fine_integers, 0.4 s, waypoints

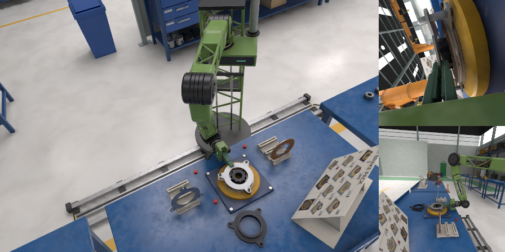R 798 141 70, 80 60 -8, -6 -5 -100, 4. Base. Camera 1537 178 1212, -65 -20 -74, -18 98 -10
79807,14139,7021,-15251,7557,-7008,369,0,0,0

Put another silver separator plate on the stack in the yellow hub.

79893,14205,6498,-15184,7526,-7026,0,9,-1,1
